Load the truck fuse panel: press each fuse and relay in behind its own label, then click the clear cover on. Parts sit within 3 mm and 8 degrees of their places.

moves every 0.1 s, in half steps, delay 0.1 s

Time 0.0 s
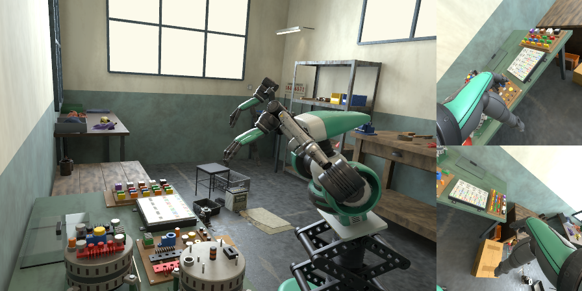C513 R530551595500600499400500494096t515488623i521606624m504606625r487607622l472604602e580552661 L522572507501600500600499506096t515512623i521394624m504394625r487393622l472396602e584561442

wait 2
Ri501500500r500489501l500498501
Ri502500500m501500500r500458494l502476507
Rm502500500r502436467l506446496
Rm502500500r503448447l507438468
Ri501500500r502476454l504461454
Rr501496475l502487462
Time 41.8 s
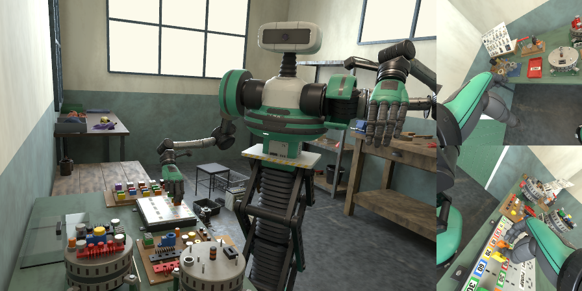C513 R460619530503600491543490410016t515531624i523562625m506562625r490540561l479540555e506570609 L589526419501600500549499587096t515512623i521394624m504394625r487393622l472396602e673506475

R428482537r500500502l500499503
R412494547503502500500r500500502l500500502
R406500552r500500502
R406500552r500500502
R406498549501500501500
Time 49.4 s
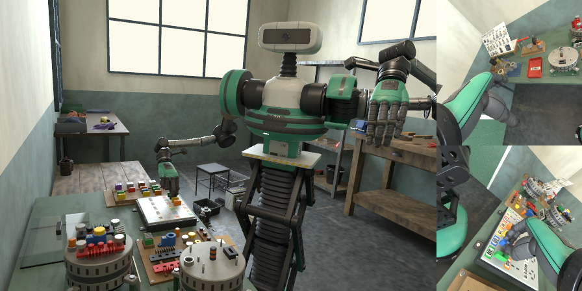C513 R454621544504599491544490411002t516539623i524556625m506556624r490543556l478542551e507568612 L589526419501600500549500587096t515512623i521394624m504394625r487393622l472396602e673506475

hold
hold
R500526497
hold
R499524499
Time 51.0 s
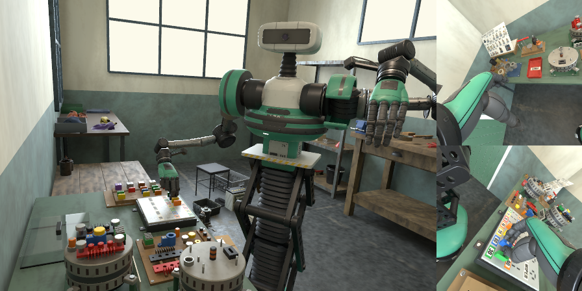C513 R454622545504599491544490411009t516536623i524562625m506557624r490543556l478542551e507568612 L589526419501600500549499587096t515512623i521394624m504394625r487393622l472396602e673506475

R500498500t500496500m500508502
R500484500t500500501i500499500m500503502r500497510l501497508
R498470504t501510498i499495498m500497500r500498507l501497506
R489464529t502521493i498491496m499489496r500499504l501499503
R480468557501502499500t502522491i498490496m499488495r500500497l501501498
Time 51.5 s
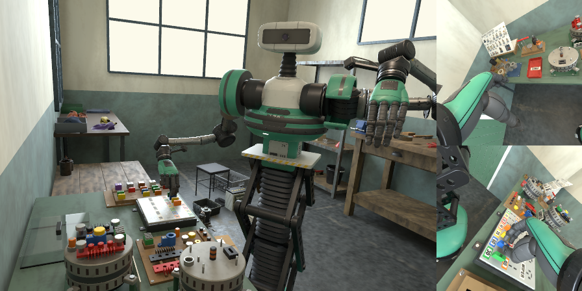C513 R454617545504599491544490411005t516539622i523558624m506559624r490541563l479539557e507568613 L589526419501600500549499587096t515512623i521394624m504394625r487393622l472396602e673506475

R470482583503502500500t499489503i501505502m500505502r500499503l500500502
R464494596501502501500t499485505l500500503
R461500605501502501500r500500505
R461502602503502500500l500500502
R467506591503502500500
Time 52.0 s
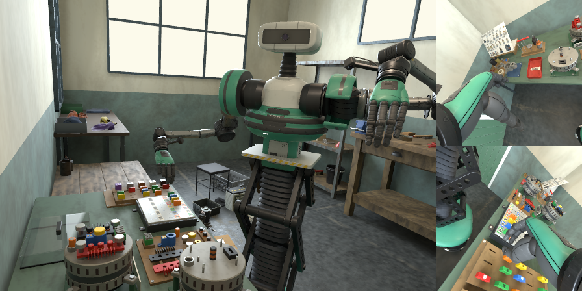C513 R445614569503600492542491410013t515533624i524561625m506562625r490540566l479540558e508562618 L589526419501600500549499587096t515512623i521394624m504394625r487393622l472396602e673506475

R474512574
R481522548503502500500
R491530522
R497524506
R500512500
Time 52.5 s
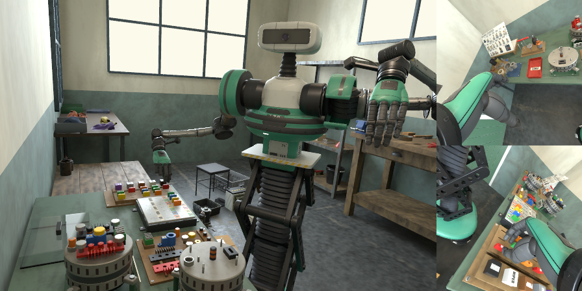C513 R441618583503600493541492409015t515532624i524561625m506562625r490540566l478539559e505560620 L589526419501600500549499587096t515512623i521394624m504394625r487393622l472396602e673506475

hold
R500502500
R500502500
hold
hold
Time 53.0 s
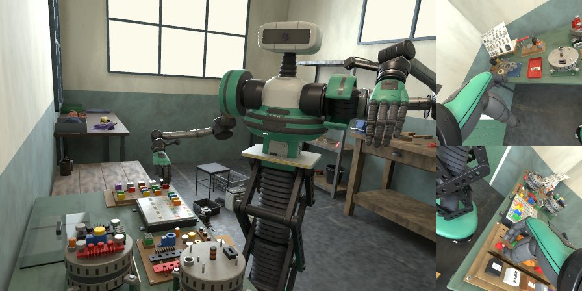C513 R441620583503600493541492409015t515532624i524561625m506562625r490540566l478539559e505560620 L589526419501600500549499587096t515512623i521394624m504394625r487393622l472396602e673506475

hold
R500508500499500501500
R500518500
R500524500501500501500
R500522500
R500514500
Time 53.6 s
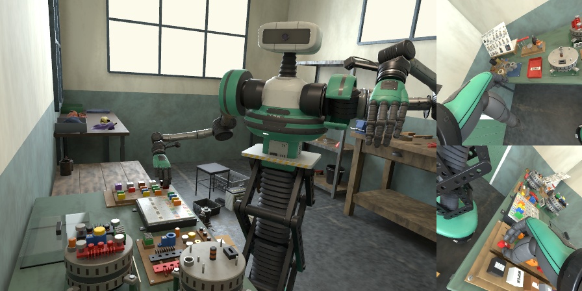C513 R441624583502600493541493409015t515532624i524561625m506562625r490540566l478539559e505561619 L589526419501600500549499587096t515512623i521394624m504394625r487393622l472396602e673506475

hold
hold
Rt500502500i500498500m500498500
Rt500504500i500496500m500496500
Rt500504500i500496500
Rt500504500i500495500m500496500
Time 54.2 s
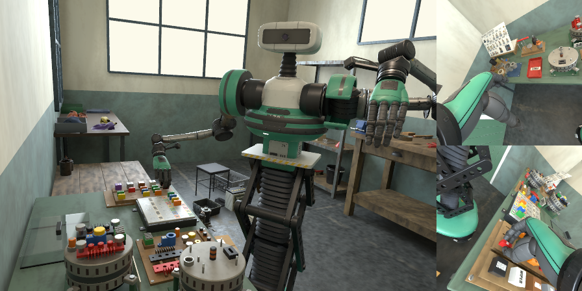C513 R441624583502600493541493409009t515535624i524558625m506559625r490540566l478539559e505562619 L589526419501600500549499587096t515512623i521394624m504394625r487393622l472396602e673506475

Rt500504500i500495500m500496500
Rt500499500i499500500m500496500
Rt502519493i498491496m500493496r500500498l501500499
Rt505537480i496482491m499484490r500500497l501500497
R499498501t508549466i495475486m498478485
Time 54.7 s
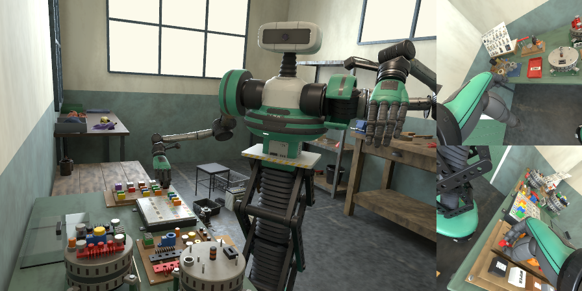C513 R441624583502600494541493409004t516537624i523556625m506556625r490540565l479539559e505562619 L589526419501600500549499587096t515512623i521394624m504394625r487393622l472396602e673506475

R500482500t507547467r500500497
R500462500i494474486r500500497l500500498
R503442497t507546468l500500498
R505432490m498477486r500500497l500501498
R517444462
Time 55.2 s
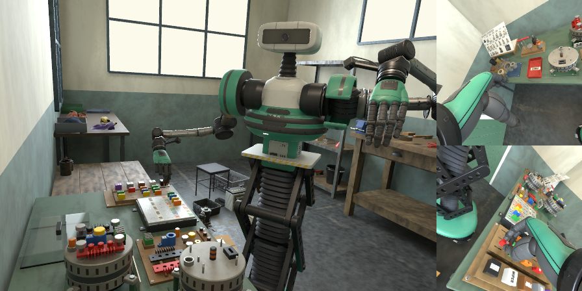C513 R441614582502600493541493409002t516539623i524556625m507556624r490540561l479540555e506559621 L589526419501600500549499587096t515512623i521394624m504394625r487393622l472396602e673506475

R529464429r500501497l500501498
R538482406
R540494399
R542498398r500501498l500501498
R542498395
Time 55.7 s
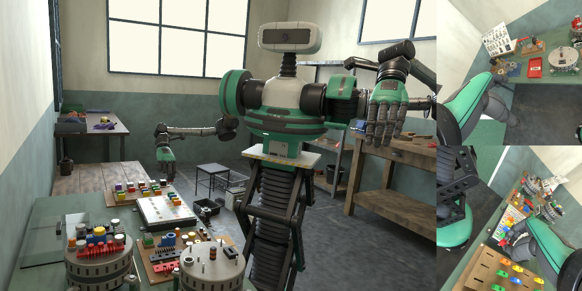C513 R450609559502600494541494409002t515539623i524556625m506556624r490541558l478541553e509563618 L589526419501600500549499587096t515512623i521394624m504394625r487393622l472396602e673506475

R542498395499500501500
R542498398t507545469r500501499
R540498399
R539500404
R534508419
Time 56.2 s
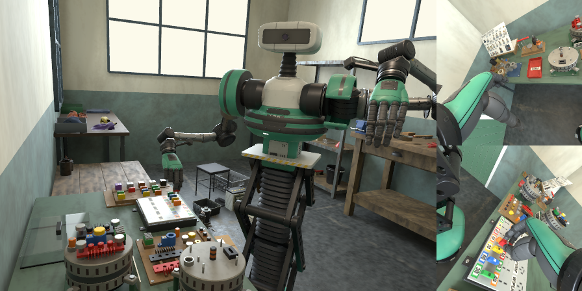C513 R459610534502600494541494409002t515539623i524556625m506556624r490542556l478542551e507567613 L589526419501600500549499587096t515512623i521394624m504394625r487393622l472396602e673506475

R526518437
R515530464
R505534485
R502526496
R500512500
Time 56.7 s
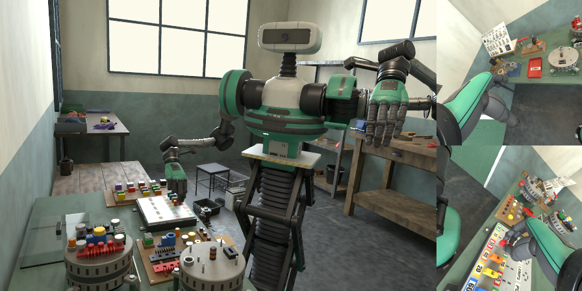C513 R464616523502600494541494409002t515539623i524556625m506556624r490542556l478542551e504571608 L589526419501600500549499587096t515512623i521394624m504394625r487393622l472396602e673506475

hold
hold
R500500500
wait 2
R499502501
R499504501497500497500
R499506501497500494500
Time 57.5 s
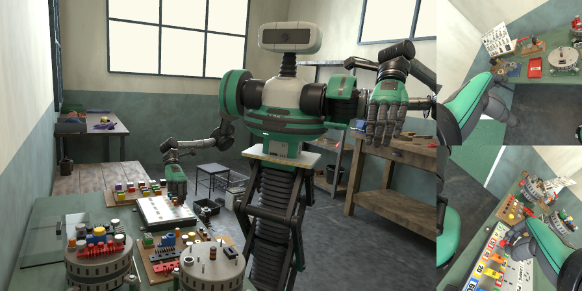C513 R464617523502600494541493409002t515539623i524556625m506556624r490542556l478542551e505572607 L589526419501600500549499587096t515512623i521394624m504394625r487393622l472396602e673506475

R497508500
R497510500
R500510500
R500508500
hold
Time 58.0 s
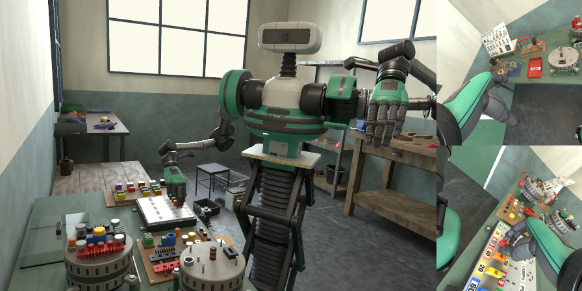C513 R463619523504600492541491409002t515539623i524556625m506556624r490542556l478542551e505572607 L589526419501600500549499587096t515512623i521394624m504394625r487393622l472396602e673506475

hold
hold
R500508500t508547466i493472484m499475484r499501500
R500514500t509549463i493470482m498474482
R500518500
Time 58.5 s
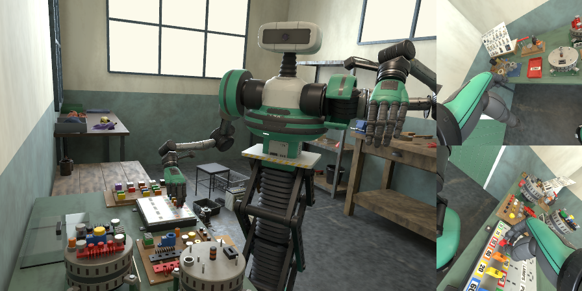C513 R463620523504600492541491409002t516539623i524556625m506556624r490542556l478542551e505572607 L589526419501600500549499587096t515512623i521394624m504394625r487393622l472396602e673506475

R501520499
R500522500500500500500
R500524500
Rt509550461i493471483
R500516500
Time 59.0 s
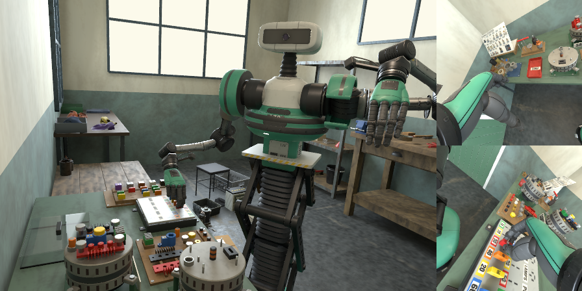C513 R463622523504600492541491409002t516539623i524556625m507556624r490543556l478542551e505572606 L589526419501600500549500587096t515512623i521394624m504394625r487393622l472396602e673506475

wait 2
R500508500
R500500500t506542474i495478489m498480488
Rt502516494i498492497m499493497
R501500499t500499500i500501500m500501500
Rt500499500i501501500
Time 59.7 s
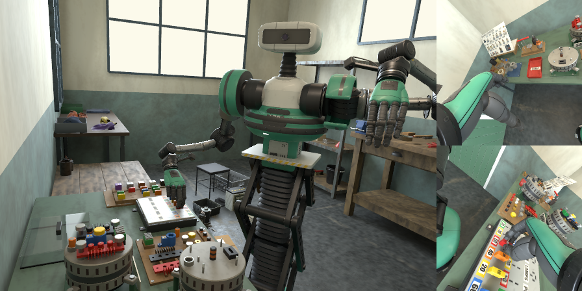C513 R463622523504600492541491409003t516539623i523556625m506556625r490543556l478542551e505572607 L589527419501600500549499587096t515512623i521394624m504394625r487393622l472396602e673506475

Rt500499500i500502500m500501500
Rt500499499m500502499
Rt500496500i500504500m500505500r500499501l500499501
Rt500495500i500503500r500500503l500500503
R500498500m500502501r500498506l501498505
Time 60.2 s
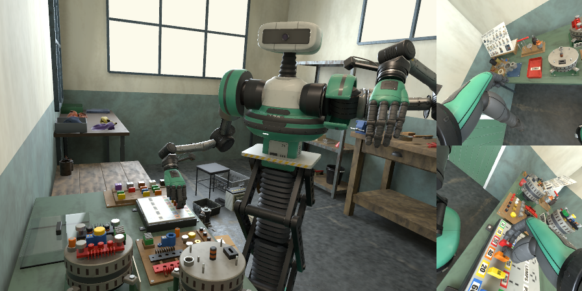C513 R463622523504600492541491409011t516534623i524560625m507561624r490542557l478541552e505572606 L589526419501600500549499587096t515512623i521394624m504394625r487393622l472396602e673506475

R499484501t499496501r500499503l500499503
R496470504r501497504l501498505
R477462511r500498503e487498501
R456464517t500501500l501499503e475498496
R428478526501500501500t500502500r500500502l500500502e458498493
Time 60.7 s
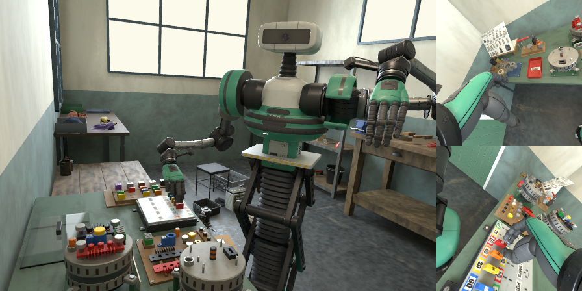C513 R460616524504600492541491409017t515530624i524561625m507562625r490539563l479539558e504572607 L589526419501600500549499587096t515512623i521394624m504394625r487393622l472396602e673506475

R411494531
R403500534501500501500r500501502
R401500535
R401500535501500501500
R403500534
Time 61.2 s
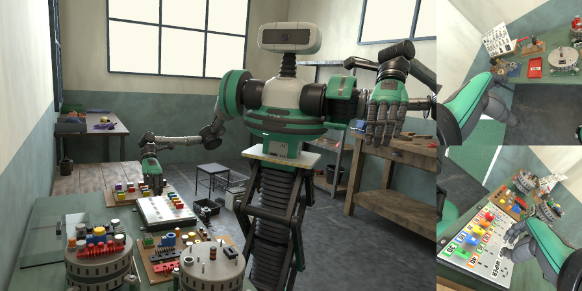C513 R437614533503600492541492409015t515532624i524561625m506562625r490540566l478539560e491570605 L589526419501600500549499587096t515512623i521394624m504394625r487393622l472396602e673506475

R403498534503500503500
R401498535
R401498535
R406500534
R420504528
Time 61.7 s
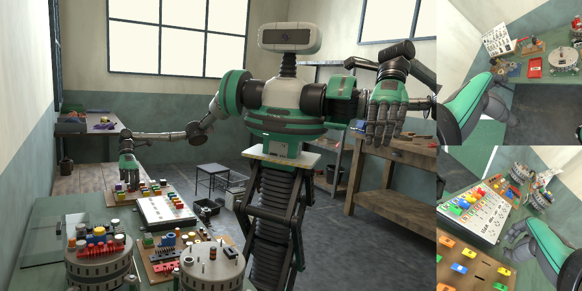C513 R412614542503600493541492409015t515532624i524561625m506562625r490540566l478539560e474565599 L589526419501600500549499587096t515512623i521394624m504394625r487393622l472396602e673506475

R436512522503500503500
R461522514
R481530506
R496524501
R500512500
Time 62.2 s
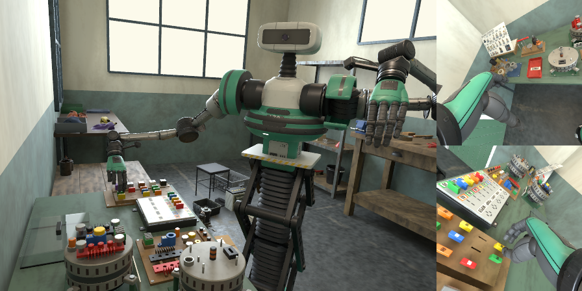C513 R400619546502600494541493409015t515532624i524561625m506562625r490540566l478539560e464560592 L589526419501600500549499587096t515512623i521394624m504394625r487393622l472396602e673506475

hold
R500502500
hold
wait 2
R501508501
R503518503499500501500
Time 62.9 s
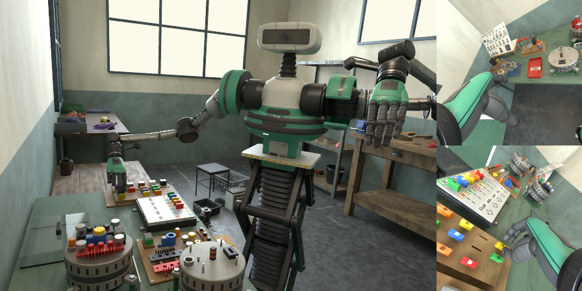C513 R400620546502600494541494409015t515532624i524561625m506562625r490540566l478539560e464560592 L589526419501600500549499587096t515512623i521394624m504394625r487393622l472396602e673506475

R501524501
R500522500
R500512500
R500504500
hold
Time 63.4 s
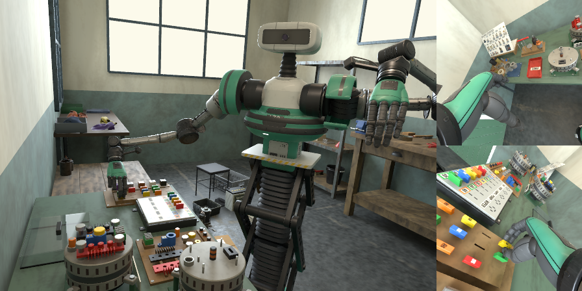C513 R400624546501600493541493409015t515532624i524561625m506562625r490540566l478539560e464561591 L589526419501600500549499587096t515512623i521394624m504394625r487393622l472396602e673506475

Rt500503500i500497500m500497500
Rt500505500i500495500m500495500
R500500500i500495500
Rt500505500i500494500m500495500
Rt500499500m500495500
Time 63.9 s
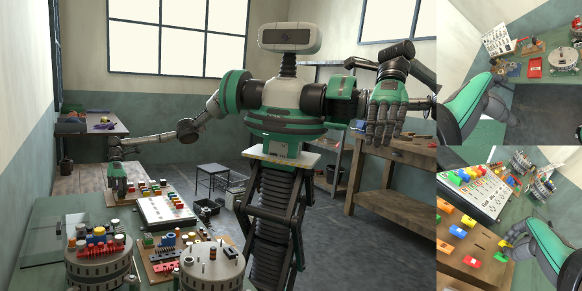C513 R400624546501600493541493409008t515535624i524558626m507558625r490540566l478539560e464561590 L589526419501600500549499587096t515512623i521394624m504394625r487393622l472396602e673506475

Rt502519493i498491496m499491496r500500499l501500499
Rt505538480i495482491m498484490r500500497l501500497
Rt508550465i494476486m498478484
R500496500t508548467r500500497
R500482500i498474486r500500497l501500497
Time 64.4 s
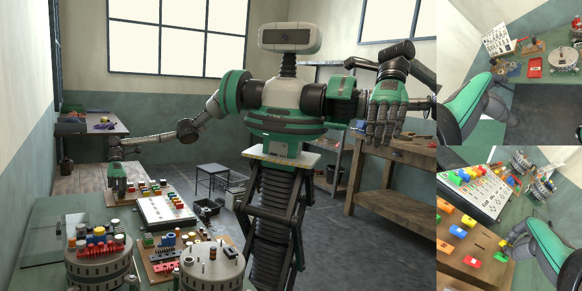C513 R400625546501600493541493409002t515538624i520556625m507555624r490540564l479539558e464561590 L589526419501600500549499587096t515512623i521394624m504394625r487393622l472396602e673506475

R500464500m498477485
R503444500t507546468r500500497
R511434498r500501497l500500498
R540444484
R569464471500500497500r500501497l500501498
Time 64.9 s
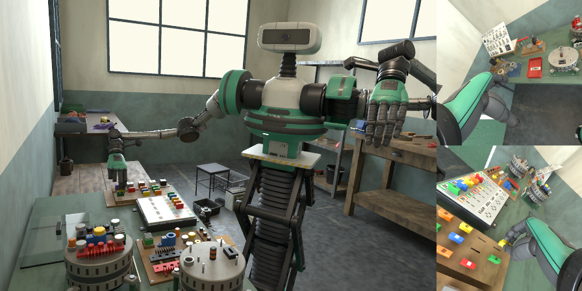C513 R401614546500600493541494409002t516538623i523556625m506555625r490540560l479539554e465560594 L589526419501600500549499587096t515512623i521394624m504394625r487393622l472396602e673506475

R589482460
R598494455
R602500454r499501499l500501499
R601502455
R601500455
